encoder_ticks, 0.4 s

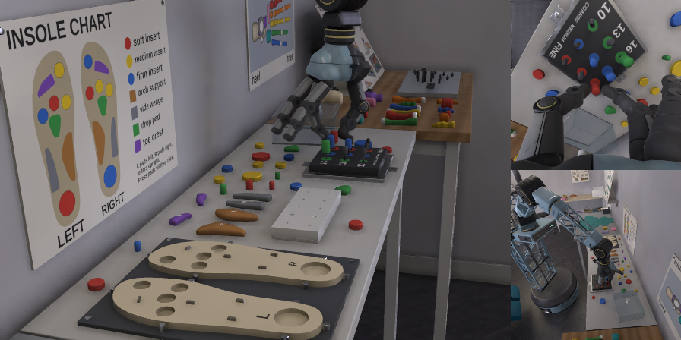R joints 29 59 18 74 -16 49 -71, 842 -247 864, 2 6 -100, 47 88 6, 19, tips 0 -22 176, 30 115 165, 0 20 179, -30 114 166. Torso joints 542. Base. Camera 154 814 1210, 61 -72 -32, -77 -64 -3
2376,2719,2250,2888,1871,2610,1241,19,0,-22,176,30,115,165,0,20,179,-30,114,166,542,0,0,2048

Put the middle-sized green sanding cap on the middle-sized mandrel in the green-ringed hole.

2378,2695,2255,2890,1876,2632,1240,21,0,-23,176,30,124,158,0,21,179,-30,123,159,542,0,0,2048
